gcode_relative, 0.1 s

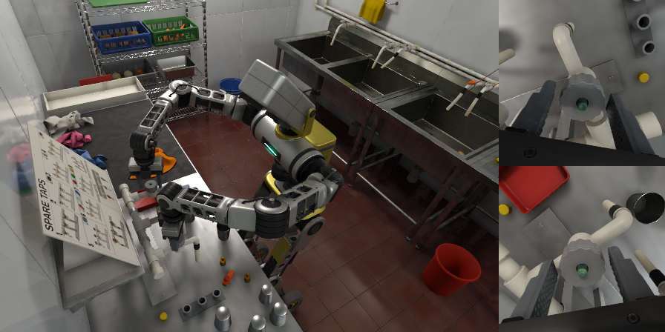R 504 -188 227, 0 0 -100, -92 39 0, 56. L 502 82 227, 0 0 -100, 57 82 0, 56. Base. Camera 643 662 1095, -41 -61 -68, -86 51 7

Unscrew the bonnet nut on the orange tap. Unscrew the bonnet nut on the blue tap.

T1 G91 G1 X0.0 Y0.0 Z0.0 A0.1 B0.0 C-12.8 S56.0
T2 G91 G1 X0.6 Y-0.1 Z0.3 A-0.1 B-0.1 C-12.9 S55.8
